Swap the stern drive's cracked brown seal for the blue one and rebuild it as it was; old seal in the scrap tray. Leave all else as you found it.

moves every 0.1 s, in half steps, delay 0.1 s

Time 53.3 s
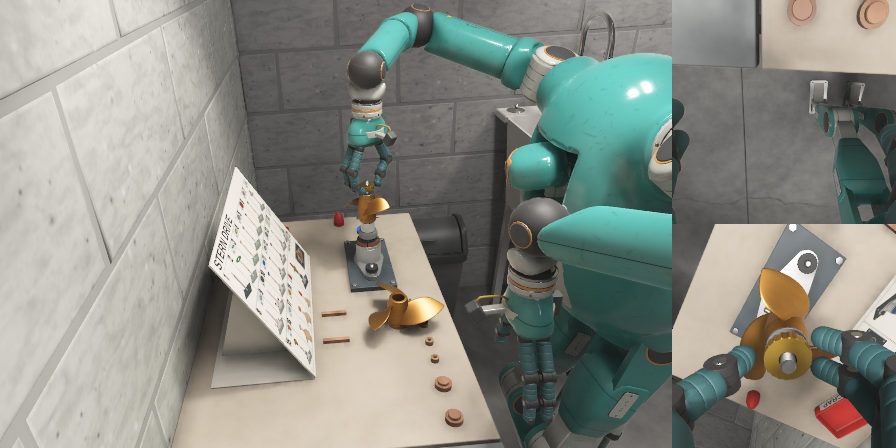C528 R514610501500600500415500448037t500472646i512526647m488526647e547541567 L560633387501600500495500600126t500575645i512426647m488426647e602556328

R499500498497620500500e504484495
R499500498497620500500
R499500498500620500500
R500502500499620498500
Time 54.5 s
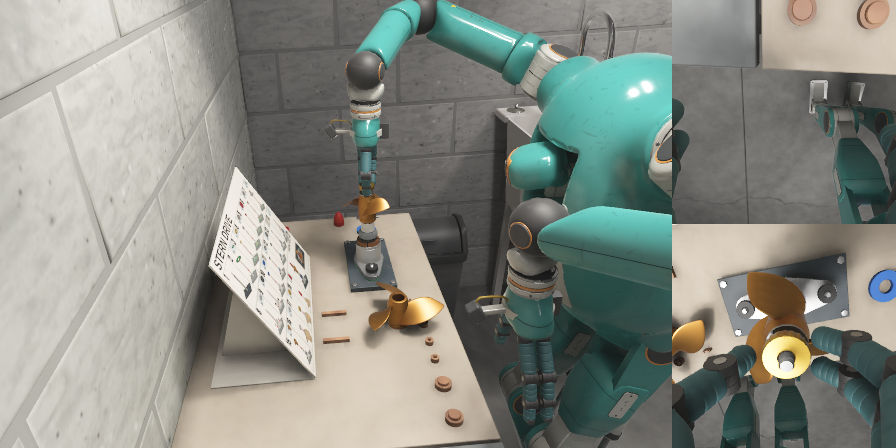C528 R513610500500600500508500600037t500472646i512526647m488526647e548533564 L560633387501600500495500600126t500575645i512426647m488426647e602556328

hold
R499500498500496500500t500505500i500496500m500495500
R499500498500494500500i500495500
R500500500500494500500t500505500i500495500m500495500
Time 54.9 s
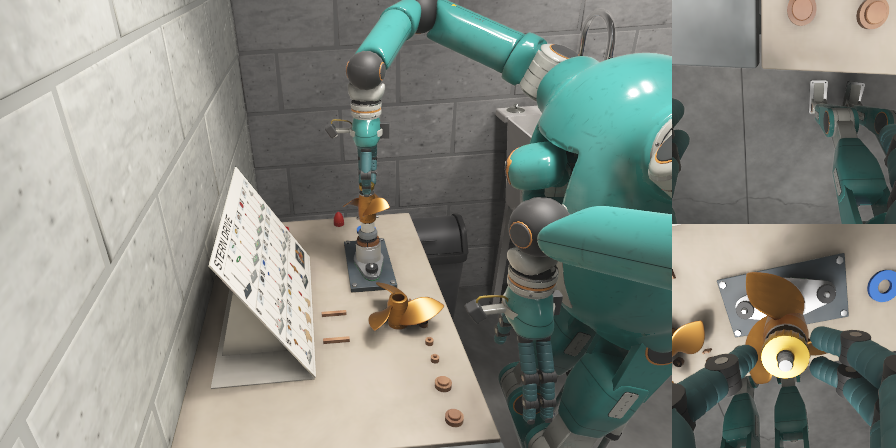C528 R513610500500600501508499600033t500475646i512525647m488524647e548533564 L560633387501600500495500600126t500575645i512426647m488426647e602556328

R500500500500492500500t500505500i500495500m500495500
R500500500500474500500t500505500i500495500m500495500
R500500500500452500500t500501500i500499500m500499500
R501500502500422500500t500508497i500494498m500493498
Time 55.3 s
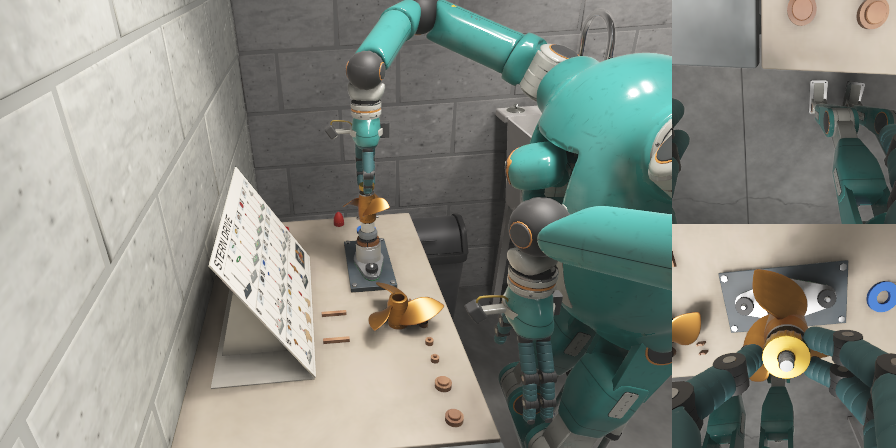C528 R513610500500600500494500600026t500478646i512521647m488520647e548533564 L560633387501600500495500600126t500575645i512426647m488426647e602556328

R503500500500396500500t500517493i500488495m500487495
R503500500503384500500t500522490i500483493m500483493e498512504
R501498502503382500500
R500498500501380502500t500521491i500483494m500483494
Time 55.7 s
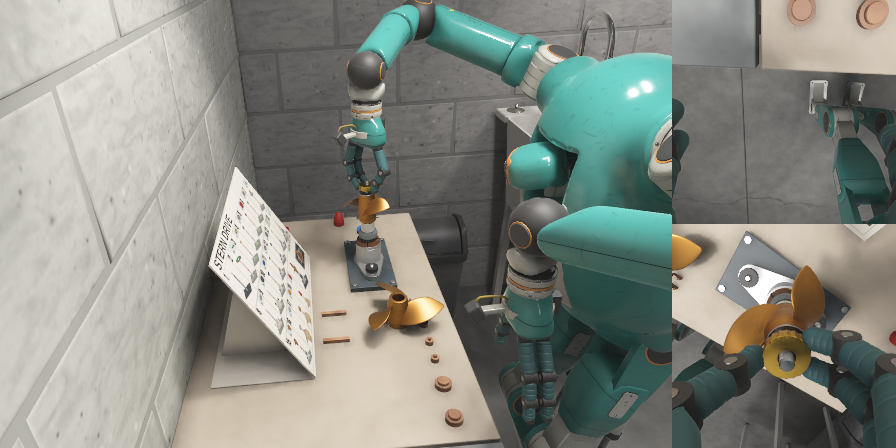C528 R514610500500600501427500568023t500480645i512520646m488519646e547536565 L560633387501600500495500600126t500575645i512426647m488426647e602556328

R500498500500382500500e499510506
R500496500500380500500
R500496500503380500500
R500496500501380502500
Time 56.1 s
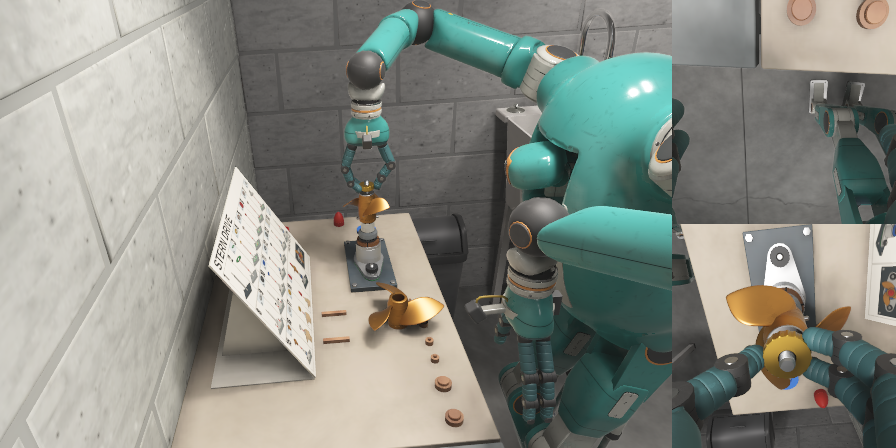C528 R514610501500600500401500488023t500480645i512520646m488519647e547539566 L560633387501600500495500600126t500575645i512426647m488426647e602556328

R500496500501380502500e500506503
R500496500501380502500
R500496500503382500500
R500496500502380499500
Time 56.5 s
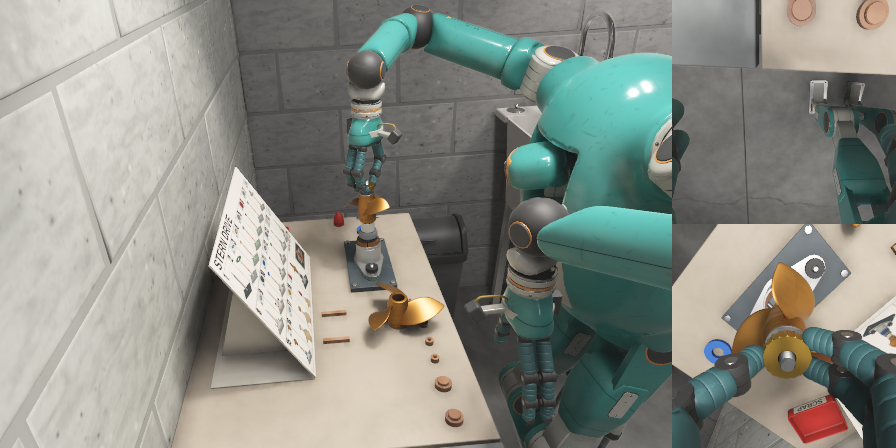C528 R513610501500600500446500416023t500480645i512520646m488519647e547541567 L560633387501600500495500600126t500575645i512426647m488426647e602556328

R500496500502380499500e498506501
R502496499501380502500
R502496499501380502500
R502496499503382500500
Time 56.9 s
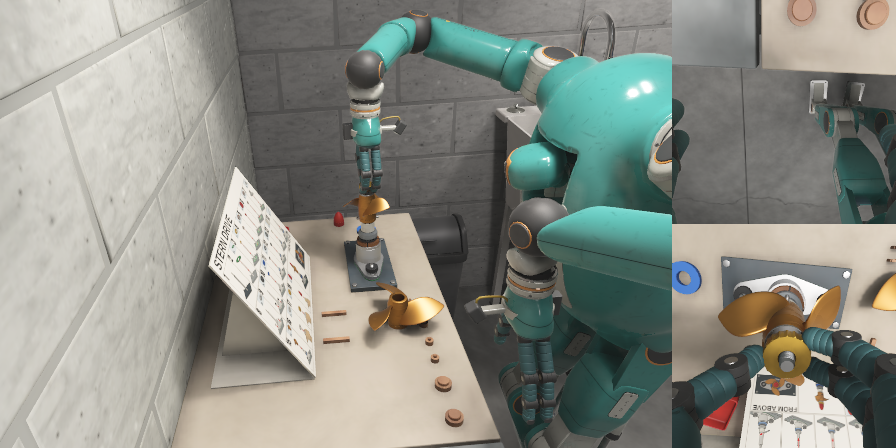C528 R513609501500600500530500405023t500480645i512520646m488519647e546544568 L560633387501600500495500600126t500575645i512426647m488426647e602556328

R502496499503380500500e498504497
R502496499503380500500
R502494499501380502500
R502494499500382500500
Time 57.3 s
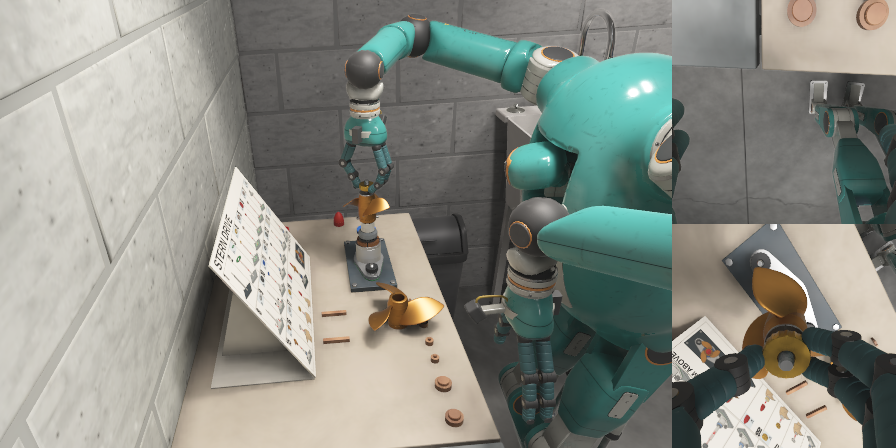C528 R513609500500600500593500463023t500480645i512520646m488519647e546546567 L560633387501600500495500600126t500575645i512426647m488426647e602556328

R502494499503382500500e497504500
R502494499503380500500
R503494500501384502500
R503496500501404502500e501504502
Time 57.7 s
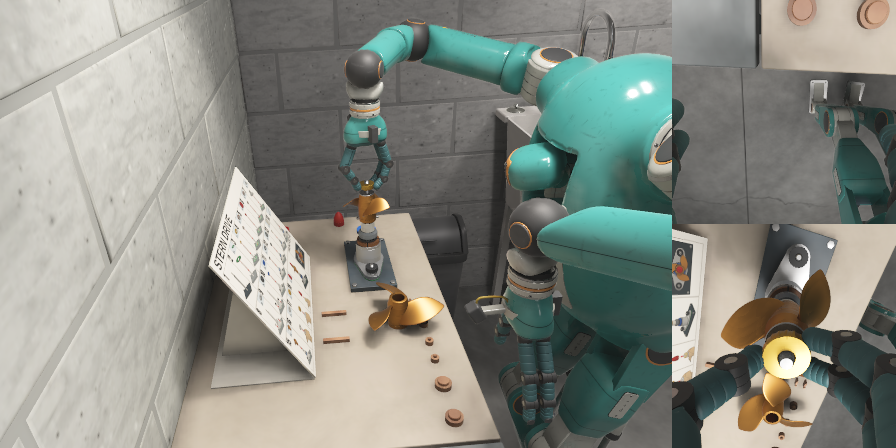C528 R513608500500600500588500547022t500480645i512520646m488519647e545548567 L560633387501600500495500600126t500575645i512426647m488426647e602556328

R500502500500428500500
R500502500502460499500
R500502500500484500500
hold
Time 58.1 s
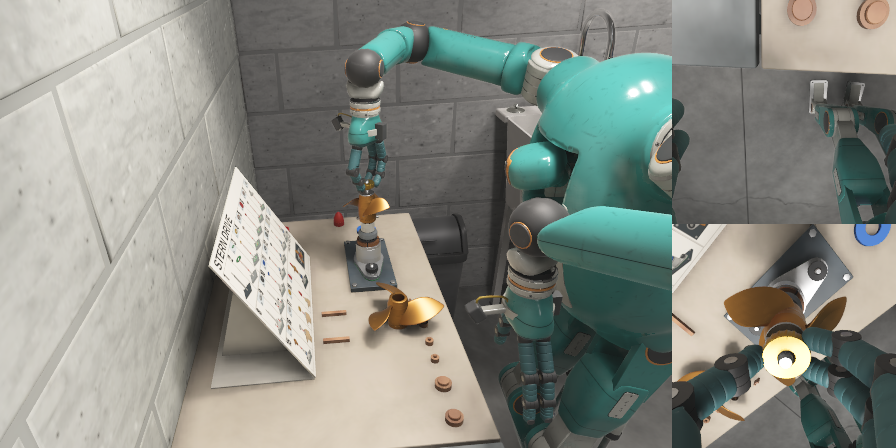C528 R513609500500600500559499580022t500480645i512520646m488519647e545550568 L560633387501600500495500600126t500575645i512426647m488426647e602556328

hold
R501484502
R503468500
R502458499
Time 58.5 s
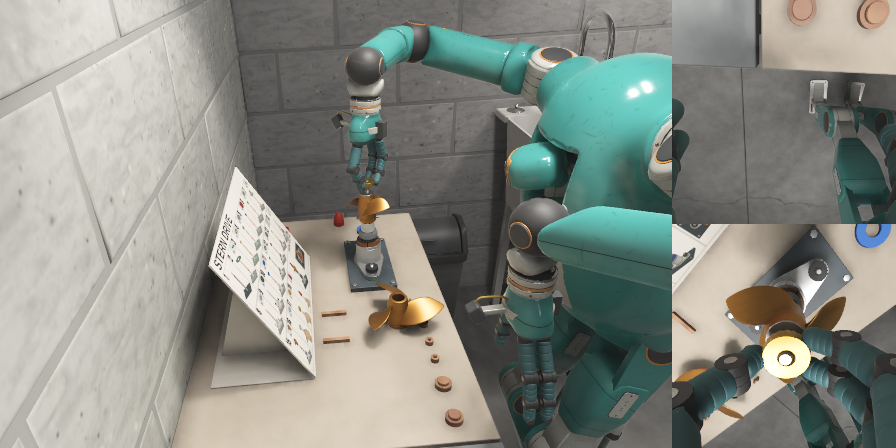C528 R513607500500600500559500581022t500480645i512520646m488519647e545549568 L560633387501600500495500600126t500575645i512426647m488426647e602556328

R498460501
R487460512500506500500
R470466527500512500500
R446482548500520500500e509490508
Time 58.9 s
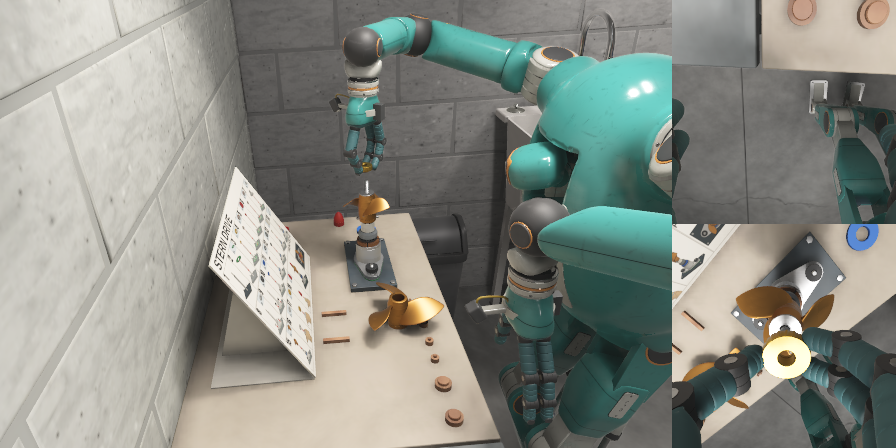C528 R511598502500600500561500579022t500480645i512520646m488519647e546546568 L560633387501600500495500600126t500575645i512426647m488426647e602556328

R427504562500528500500e506500508
R422520569500532500500
R425538566500534500500
R438558554500536500500
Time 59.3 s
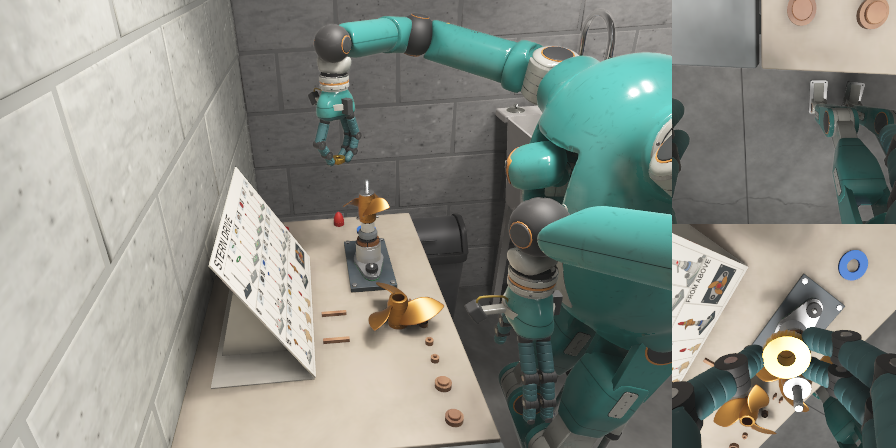C528 R496600515500600500576500565022t500480645i512520646m488519647e547546569 L560633387501600500495500600126t500575645i512426647m488426647e602556328

R453580540500538500500
R469596526500536500500
R481604514501534502500e493542500
R489608506500534503500e494542499
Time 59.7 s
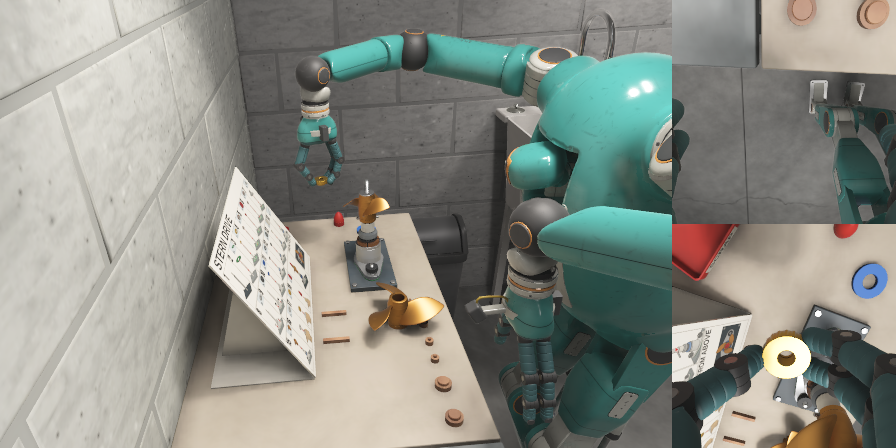C528 R487618522501600500591499542022t500480645i512520646m488519647e545554569 L560633387501600500495500600126t500575645i512426647m488426647e602556328

R496606501498532501500e495546496
R497608500498530501500e495550494
R500610500500530500500e493552490
R500596500500526500500
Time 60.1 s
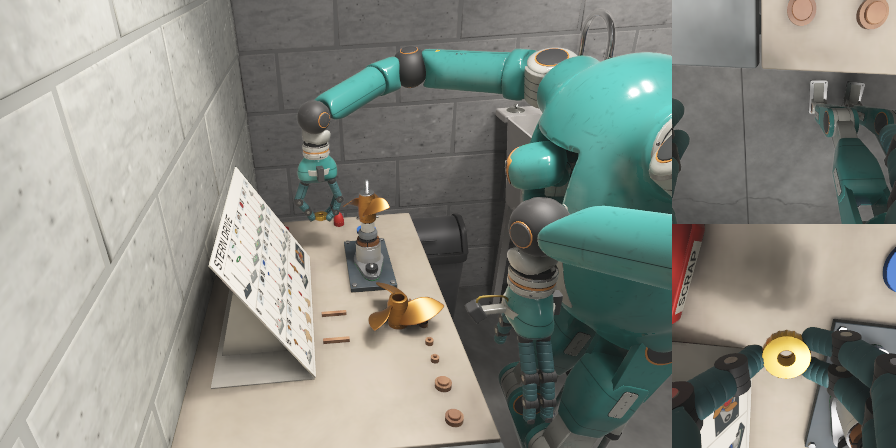C528 R487641523500600499598500520022t500480645i512520646m488519647e544564568 L560633387501600500495500600126t500575645i512426647m488426647e602556328

R500576500500522500500
R500554500
R500538500501504502500
R499518498
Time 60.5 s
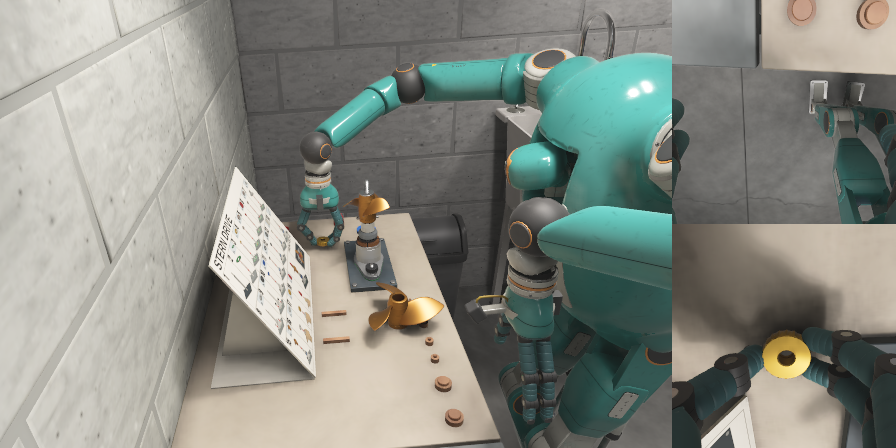C528 R487656523501600499600499507022t500480645i512520646m488519647e543573566 L560633387501600500495500600126t500575645i512426647m488426647e602556328

hold
R500502500
hold
R500500500
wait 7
Rt500520492i500485495m500484494
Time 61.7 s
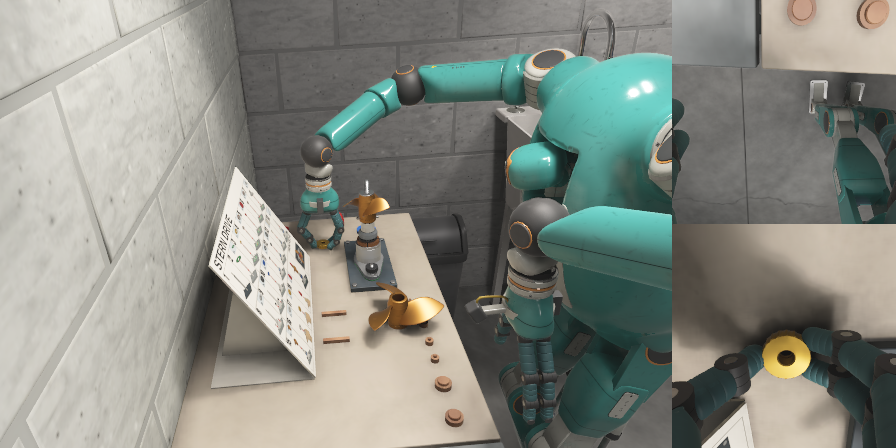C528 R487658523500600500600500507022t500480645i512520646m488518646e543574566 L560633387501600500495500600126t500575645i512426647m488426647e602556328

Rt500510497i500493498m500492498
Rt500499500i500500501m500500501
Rt500498500i500502500m500502500
Rt500498500i500503500m500503500
Rt500498499i500504499m500504499
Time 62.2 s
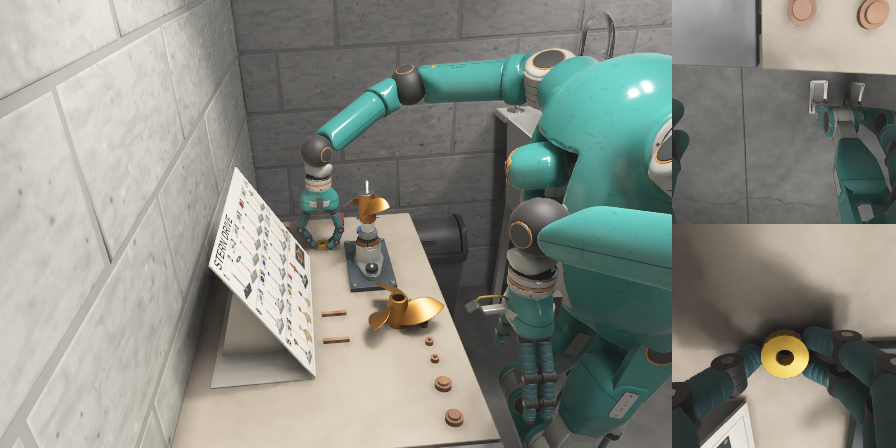C528 R487657523500600500600500507027t500477646i512521647m488520647e543574566 L560633387501600500495500600126t500575645i512426647m488426647e602556328

Rt500496500i500506500m500507500
Rt500496500i500506500m500507500
hold
Rt500499500
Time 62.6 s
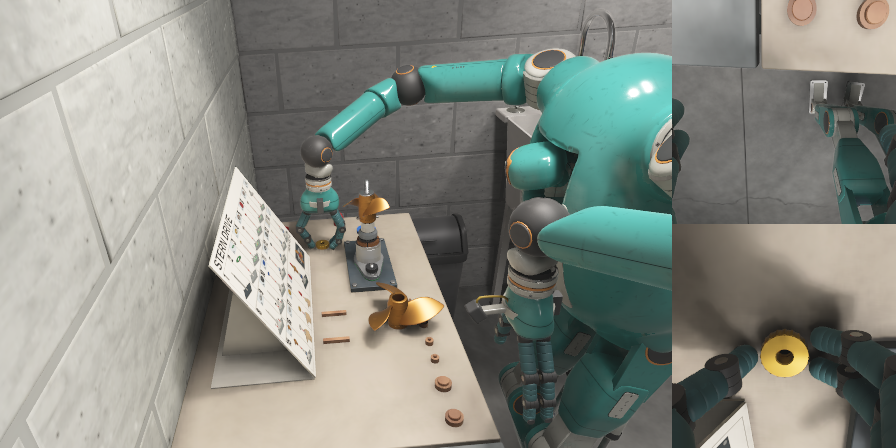C528 R487658523500600500600500507036t500473646i512526646m488526646e543574566 L560633387501600500495500600126t500575645i512426647m488426647e602556328

R500502500
hold
R500500500i500500501
R500490500m500501501
R500474500
R500456500498504501500i500499500m500499500
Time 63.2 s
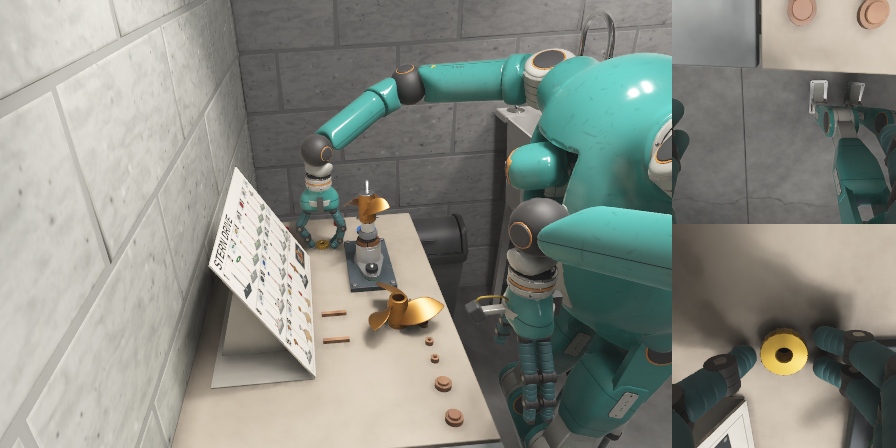C528 R487656523500600500600500507038t500472646i512528647m488528647e543574566 L560633387501600500495500600126t500575645i512426647m488426647e602556328

R500442500498508501500
R501428502499512498500
R501412502499516498500
R502400499500520500500e506446508
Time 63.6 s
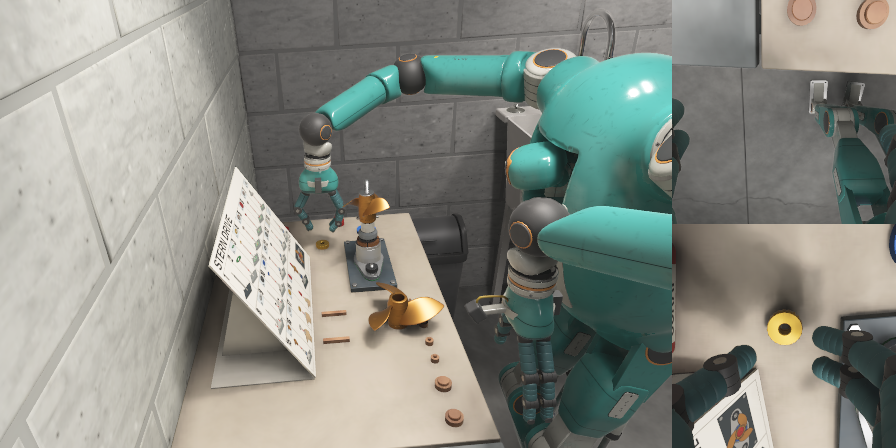C528 R487643523500600499600500500038t500472646i512527647m488527647e544568568 L560633387501600500495500600126t500575645i512426647m488426647e602556328

R502396499500520500500
R506396495499522498500
R514400489500524497500
R526402481502526499500
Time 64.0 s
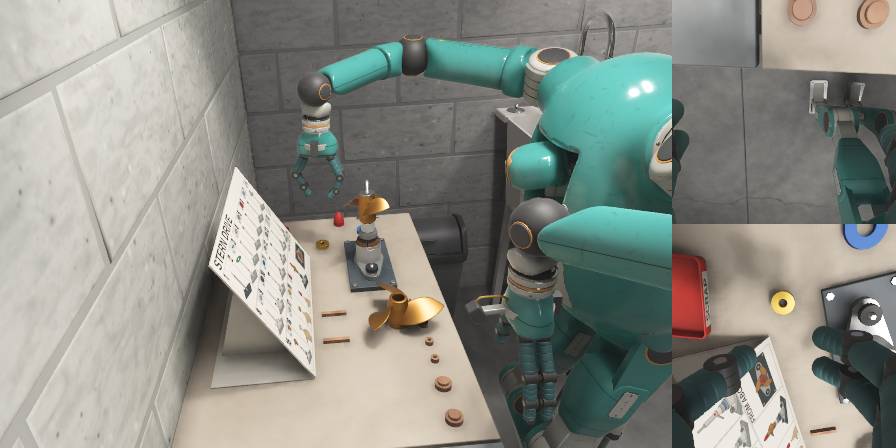C528 R488620522500600499599500484038t500472646i512527647m488527647e545558570 L560633387501600500495500600126t500575645i512426647m488426647e602556328

R539410468500528500500e508452501
R552428456499530498500e509456498
R565448446499530498500
R572468439499528498500
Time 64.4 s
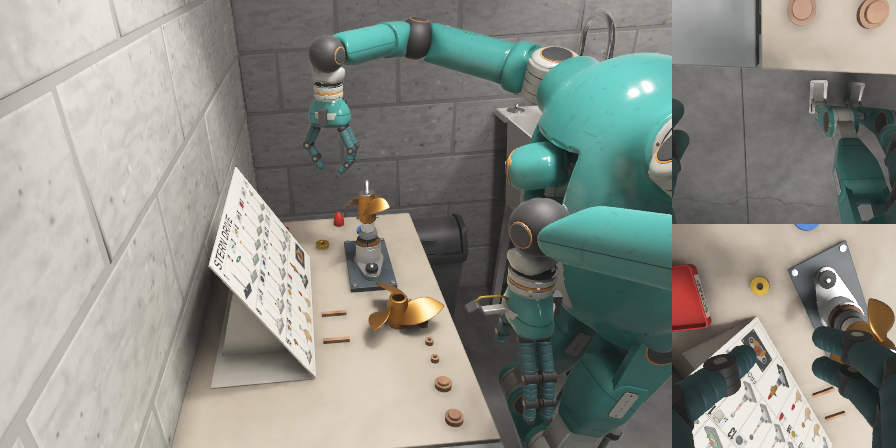C528 R497603515500600499593500464038t500472646i512527647m488527647e547548570 L560633387501600500495500600126t500575645i512426647m488426647e602556328

R575490436499524498500
R564500445499518498500
R547504460499514498500
R528504474
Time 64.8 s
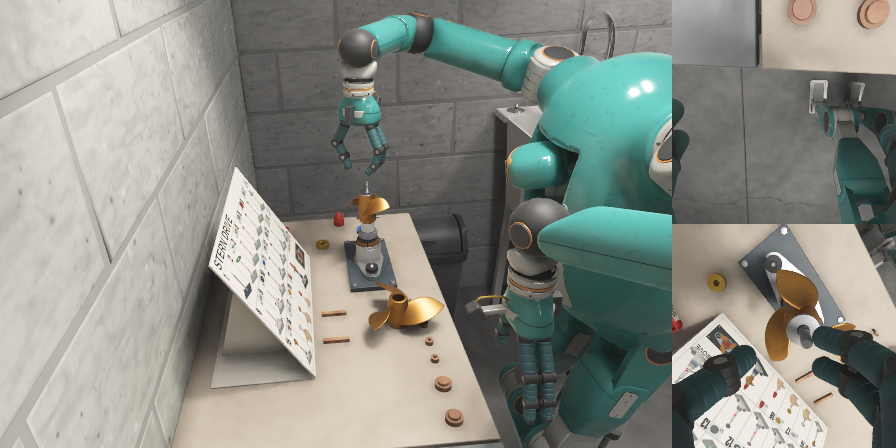C528 R511600503499600499586500449038t500472646i512527647m488527647e547545569 L560633387501600500495500600126t500575645i512426647m488426647e602556328

R510502490499504498500
hold
hold
R500504500
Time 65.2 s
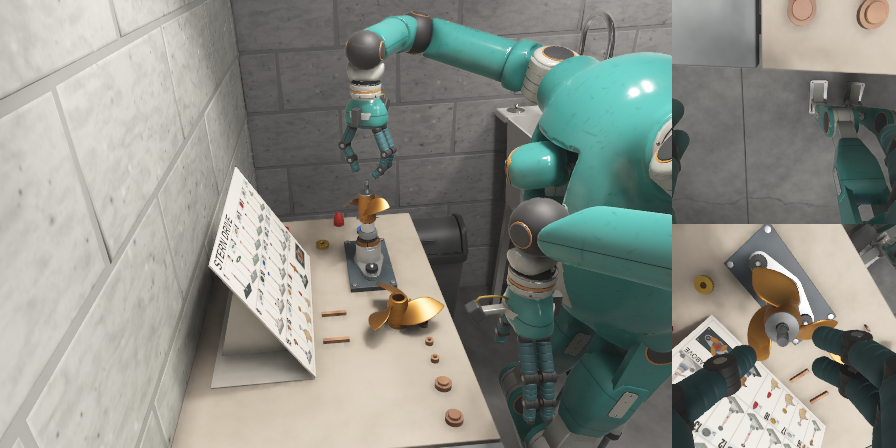C528 R513601500500600499585499447038t500472646i512527647m488527647e546545568 L560633387501600500495500600126t500575645i512426647m488426647e602556328

R500516500
R498532501
R498544501e497512502
R500548503
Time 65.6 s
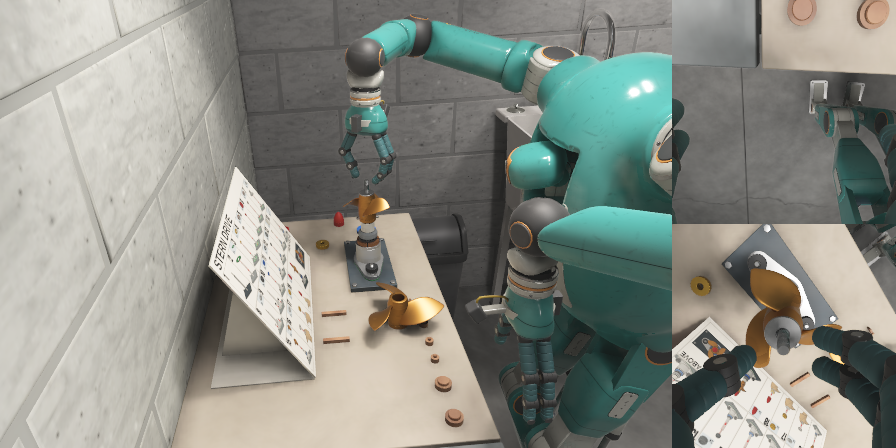C528 R513605501500600499585499447038t500472646i512527647m488527647e546546568 L560633387501600500495500600126t500575645i512426647m488426647e602556328

R500542503
R498530501
R500518500
hold
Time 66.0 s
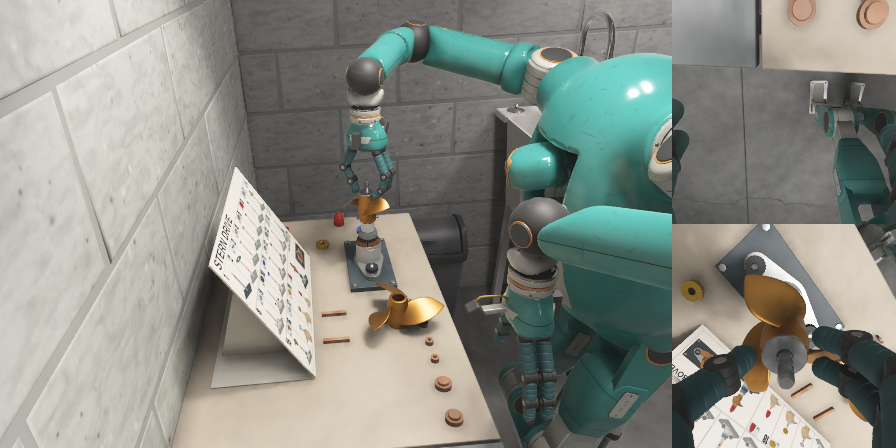C528 R513613501500600499585499447038t500472646i512527647m488527647e545549569 L560633387501600500495500600126t500575645i512426647m488426647e602556328

R500502500
hold
Rt500504500i500495500m500496500
R500500500t500505500i500494500m500495500
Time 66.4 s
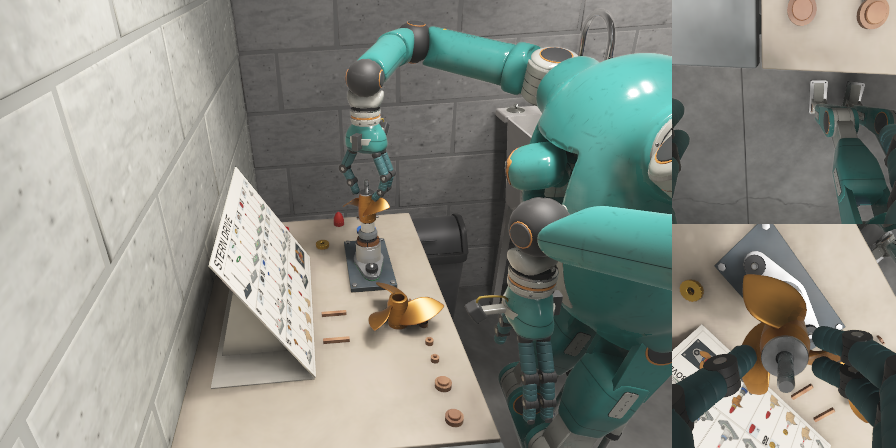C528 R513614501500600499585499447037t500472646i512527647m488527647e545550569 L560633387501600500495500600126t500575645i512426647m488426647e602556328

Rt500505500m500495500
Rt500504500i500496500m500495500
Rt500503499i500497499m500498499
Rt500504499i500497499m500498499
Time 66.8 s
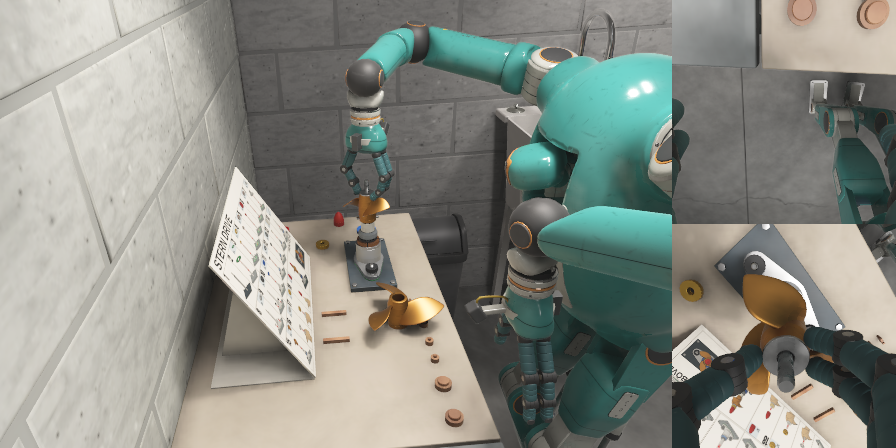C528 R513614501500600499585499447027t500477646i512521647m488522647e545550569 L560633387501600500495500600126t500575645i512426647m488426647e602556328

Rt500503499i500498499
Rt500504499i500498500m500498500
Ri500497500m500497500
Rt500505498i500496499
